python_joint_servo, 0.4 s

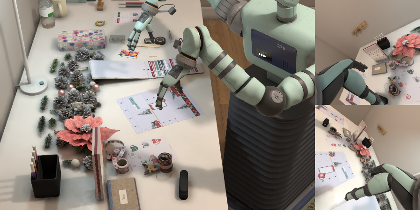R joints -46 74 70 134 107 -77 44, 347 -442 201, 0 0 -100, 100 0 0, 81, tips 33 1 105, 18 94 102, 3 95 105. L joints 98 13 -39 79 89 -140 116, 579 -76 275, 0 0 -100, -100 0 0, 81, tips 13 10 103, 18 -89 104, 3 -90 105. Torso joints 151. Camera 1504 784 1300, -55 -54 -64, -70 71 0
right.servo_j([-0.809, 1.296, 1.226, 2.341, 1.865, -1.342, 0.771])
right.gripper.move(0.081)
right.move_thumb(0.033, 0.001, 0.105)
right.move_index(0.018, 0.094, 0.102)
right.move_middle(0.003, 0.095, 0.105)
left.servo_j([1.719, 0.225, -0.679, 1.382, 1.561, -2.448, 2.019])
left.gripper.move(0.081)
left.move_thumb(0.013, 0.010, 0.103)
left.move_index(0.018, -0.089, 0.104)
left.move_middle(0.003, -0.090, 0.105)
torso.move(0.151)

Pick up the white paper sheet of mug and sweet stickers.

right.gripper.move(0.024)
right.move_thumb(0.050, 0.085, 0.064)
right.move_index(0.022, 0.119, 0.083)
right.move_middle(0.003, 0.127, 0.088)
